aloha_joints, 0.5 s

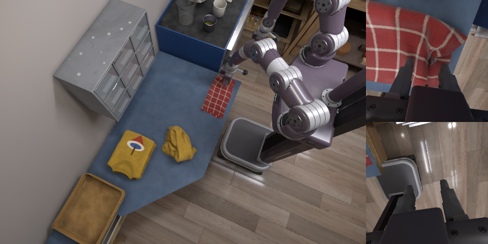R joints 30 36 33 111 -27 0 -3, 315 -336 923, 1 0 -100, 0 -100 0, 44. L joints -43 89 -6 74 0 23 43, 398 -127 791, 0 0 -100, 0 -100 0, 44. Torso joints 839. Base. Camera 369 620 1957, 14 -30 -94, -91 -42 0
[-0.752, 1.555, -0.107, 1.284, -0.002, 0.407, 0.754, 0.47, 0.524, 0.624, 0.568, 1.942, -0.468, -0.003, -0.054, 0.47, 0.839, 0.000, 0.000, 0.000]

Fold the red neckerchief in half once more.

[-0.709, 1.404, -0.068, 1.458, 0.006, 0.345, 0.705, 0.47, 0.523, 0.624, 0.569, 1.942, -0.468, -0.003, -0.054, 0.47, 0.839, 0.000, 0.000, 0.000]
